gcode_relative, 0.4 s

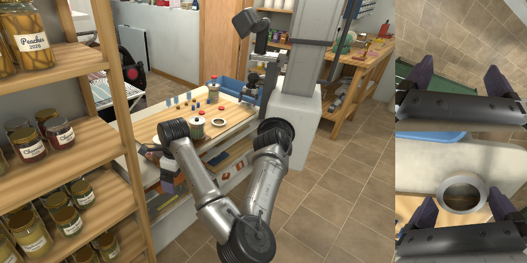R 269 -539 40, 7 18 -98, -99 11 -5, 94. L 299 449 223, 0 0 -100, 0 -100 0, 94. Base. Camera 33 917 756, 32 -77 -56, -92 -38 0

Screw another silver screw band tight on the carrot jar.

T1 G91 G1 X0.8 Y3.4 Z-14.1
